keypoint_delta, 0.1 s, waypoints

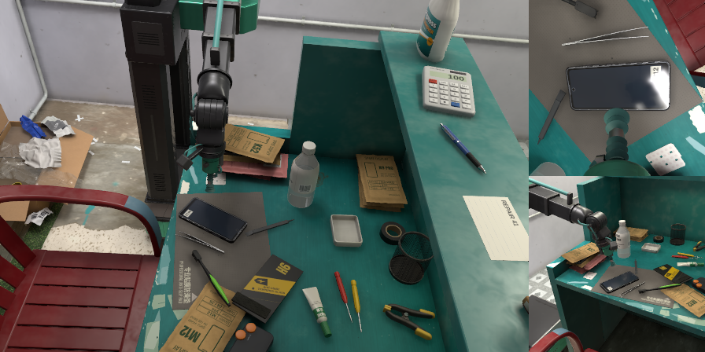R -77 817 792, 0 95 -31, -93 11 34, 40. Camera 909, 5 69 72, 100 -7 0

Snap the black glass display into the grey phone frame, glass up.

R500478521500490479500494477
